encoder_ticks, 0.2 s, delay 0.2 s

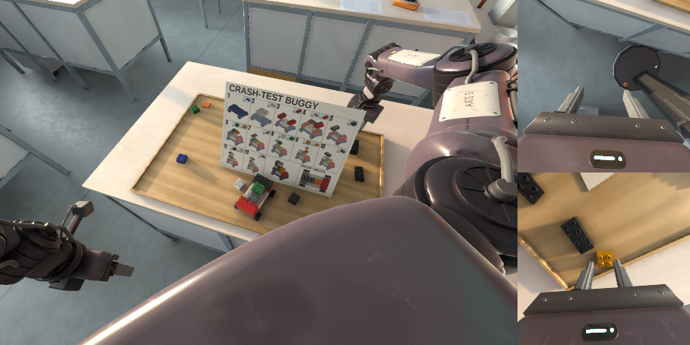R joints 85 68 -120 47 -60 20 -33, 424 -660 61, 1 -3 -100, 95 32 0, 37. L joints 117 59 -128 136 -70 -1 -57, 330 223 168, 0 0 -100, -63 -78 0, 74. Torso joints 884. Base. Head -30 59. Camera 114 -36 679, 44 -26 -86, -51 -86 0
3011,2819,680,2583,1363,2276,1674,37,3376,2723,594,3592,1247,2038,1396,74,884,0,0,2048,1702,2718

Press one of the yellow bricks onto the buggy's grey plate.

2935,2761,681,2489,1399,2355,1673,37,3377,2723,594,3593,1247,2038,1397,74,884,0,0,2048,1703,2718
